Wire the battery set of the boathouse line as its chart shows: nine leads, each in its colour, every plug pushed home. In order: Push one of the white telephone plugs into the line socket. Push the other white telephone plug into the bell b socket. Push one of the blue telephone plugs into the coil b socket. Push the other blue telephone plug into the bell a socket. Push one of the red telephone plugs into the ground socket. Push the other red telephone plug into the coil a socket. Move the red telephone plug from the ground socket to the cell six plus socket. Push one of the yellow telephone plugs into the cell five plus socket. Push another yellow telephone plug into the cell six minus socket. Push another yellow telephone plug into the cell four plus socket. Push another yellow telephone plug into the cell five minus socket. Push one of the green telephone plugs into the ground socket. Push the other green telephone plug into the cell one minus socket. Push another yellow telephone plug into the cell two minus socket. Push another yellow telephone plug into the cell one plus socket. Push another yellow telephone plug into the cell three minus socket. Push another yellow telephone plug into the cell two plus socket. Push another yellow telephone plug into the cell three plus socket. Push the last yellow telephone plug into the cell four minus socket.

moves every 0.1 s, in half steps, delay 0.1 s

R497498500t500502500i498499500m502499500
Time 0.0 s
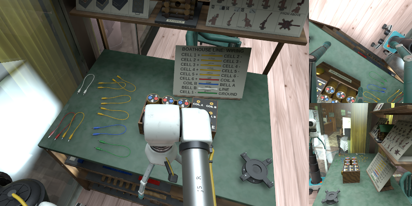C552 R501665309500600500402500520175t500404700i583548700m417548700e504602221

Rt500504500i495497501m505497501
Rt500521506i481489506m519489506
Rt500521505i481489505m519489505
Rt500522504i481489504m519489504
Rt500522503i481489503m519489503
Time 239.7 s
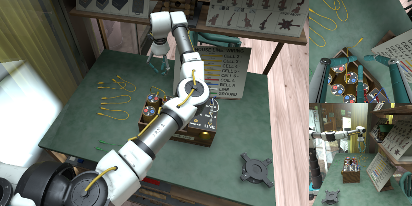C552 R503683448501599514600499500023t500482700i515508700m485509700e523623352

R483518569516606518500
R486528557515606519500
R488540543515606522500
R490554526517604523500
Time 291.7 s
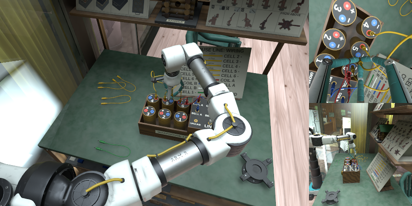C552 R517697417504598520530480593008t500489698i508503699m491506699e546626320

hold
R496504499503500500500t500506498i488495495m511493495
R491510498506500500500t500507498m512493495
R491514498
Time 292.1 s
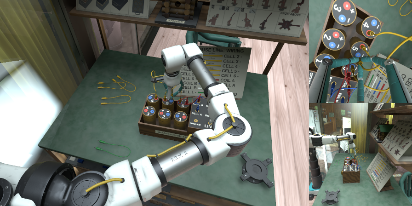C552 R516697418504598521530479593007t500489698i508503699m491505699e546626320

R494514497
R496514499
R497516497
R497516497
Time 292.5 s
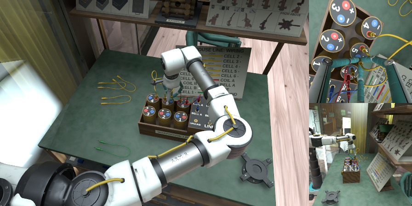C552 R516700418504597522530478593007t500489698i508503699m491506699e547627319

R497516497
R499518499
R500518497
R500516497
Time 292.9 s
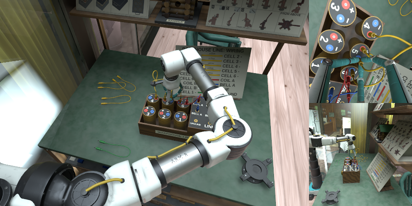C552 R516702418503597522530478593007t500490698i507504699m491506699e547628319

R500512497
hold
hold
R497512494505498494500t500508497i486492494m514490494
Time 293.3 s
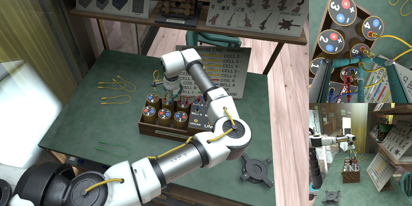C552 R516702418503597523530477593007t500490698i507504699m491506699e547628319

R494512492512498490500t500512496i480489491m520487491
R495514490t500513496i479488491m521487491
R497516492m521486490
R498516496503500497500t500512496
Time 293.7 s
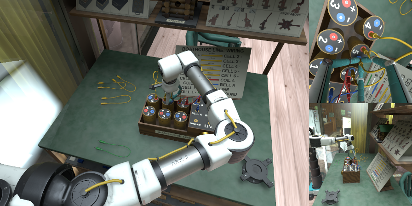C552 R516702417507596528528471591006t500491697i507505699m491507699e548629317

hold
hold
hold
R498512496500500497500t500514495i476485489m525484488
